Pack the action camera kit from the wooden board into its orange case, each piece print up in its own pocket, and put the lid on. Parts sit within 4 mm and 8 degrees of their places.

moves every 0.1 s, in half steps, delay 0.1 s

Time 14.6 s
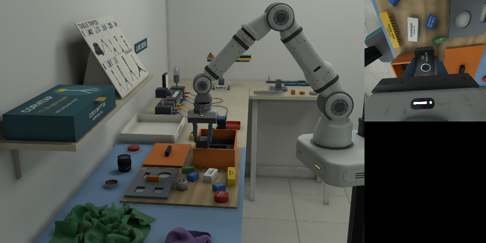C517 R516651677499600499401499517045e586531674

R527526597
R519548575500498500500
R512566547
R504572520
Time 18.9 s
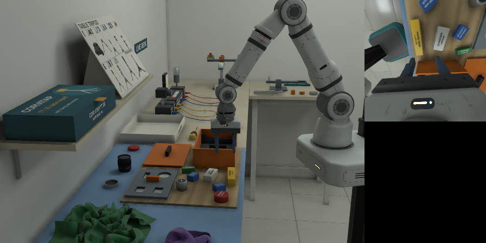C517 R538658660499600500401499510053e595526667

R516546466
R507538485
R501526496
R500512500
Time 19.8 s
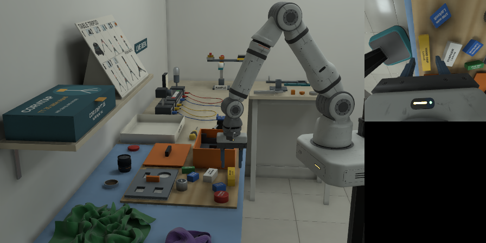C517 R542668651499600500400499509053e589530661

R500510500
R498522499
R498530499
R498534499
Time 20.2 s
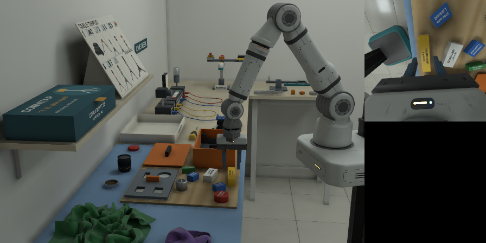C517 R542671651499600500400499509042e587531661

R500532500
R500524500
R502514501
hold
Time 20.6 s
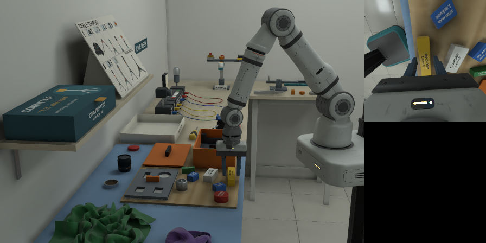C517 R541677651499600500400499509042e582535660

hold
R500500500
hold
R500500500500500500460
R500500500500500500460
R500500500500500500460
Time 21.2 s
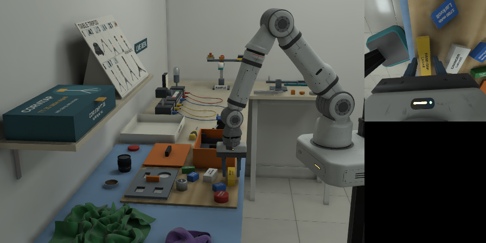C517 R541678651499600500400499509038e582535660

R500500500500500500467
hold
hold
R500498500
R500490500
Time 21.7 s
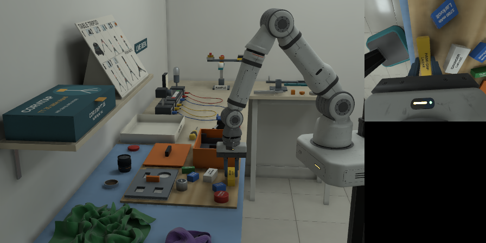C517 R541678651499600500400499509027e582535660

R500478500
R500456500
R502436501
R501416511
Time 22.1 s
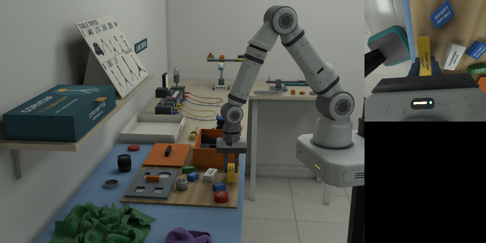C517 R541672651499600500400499509027e585533660

R500406524
R498410548500502500500
R498424570
R496444590501504498500
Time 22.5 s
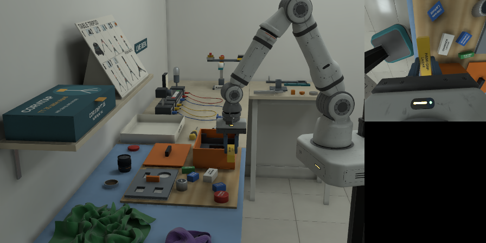C517 R541656656499600500400499510027e599524666

R496462600501504498500
R496484605
R496502608500502500500
R496524605500504500500
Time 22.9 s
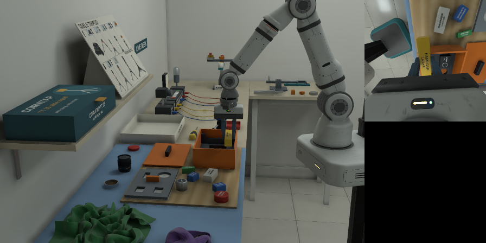C517 R541647678500600500401500512027e605521674

R497542598
R497562582503502500500
R497574564503502500500
R497574540
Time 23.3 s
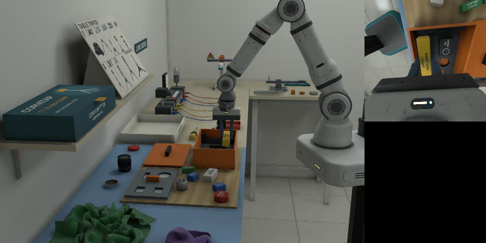C517 R541657697500600500401500514027e599524683

R499564520
R500544506
R502528501
R501514498
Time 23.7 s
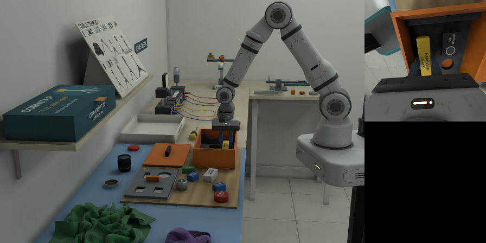C517 R540668701500600500401500515027e589530688

hold
hold
R500498500
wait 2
R499504502
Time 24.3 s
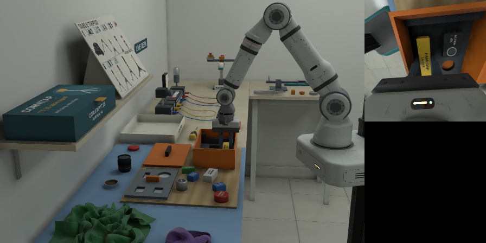C517 R540669700500600501401500515027e588531688

R499510502499500502500
R499514502
R500514500
R500512500
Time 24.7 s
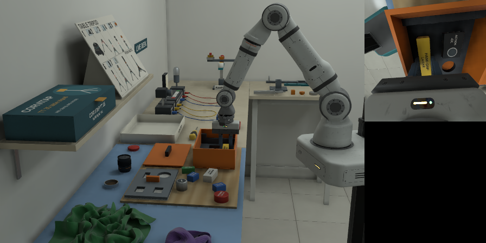C517 R540672701499600500401499515027e587532689

R500514500
R500514500
R500514500
R500510500
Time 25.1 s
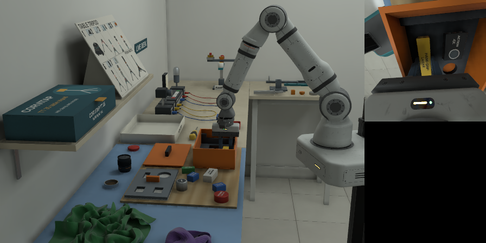C517 R540674701499600500401499515027e584534689

R500506500
hold
hold
R500500500500500500510
R500498500500500500509
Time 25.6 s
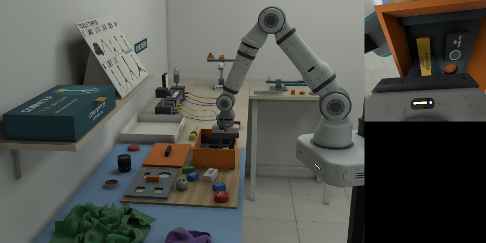C517 R540676701499600500401499515027e583535689

hold
R500494500
R501488498
R501476498
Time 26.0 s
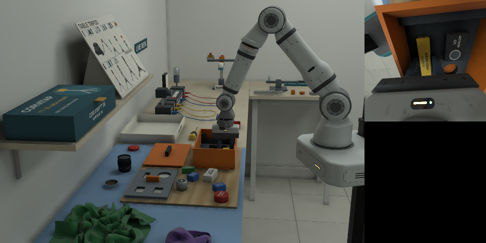C517 R540675701499600500401499515036e584535689

R497456492
R487440481500504500500
R470436458500510500500
R456440435500518500500
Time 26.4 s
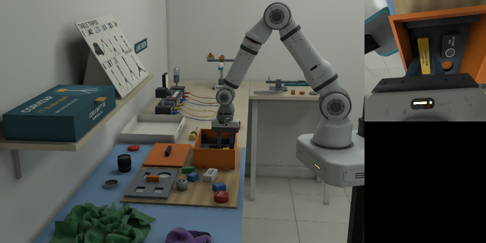C517 R539667699499600500401499515036e589530687

R445454417498526499500
R443466410498532499500
R440480408498534499500
R438488406500536500500
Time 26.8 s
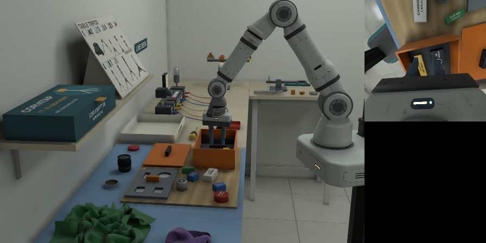C517 R529657684500600500405500532036e590528678

R437496405500536500500
R438500406500536500500
R438500406500536500500
R438500406499536502500
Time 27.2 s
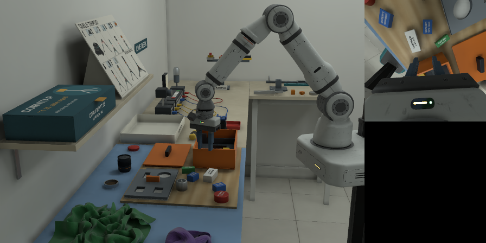C517 R516656665500600500416500554036e584533669

R437504405499534502500
R438508406499534502500
R441520412500528500500
R448532420500522500500
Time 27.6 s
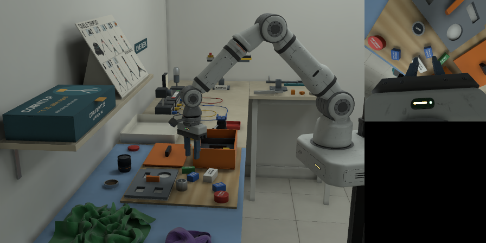C517 R503657646500600500432500573036e576541660

R461544442499514502500
R475548462
R489540485499502502500
R497528495
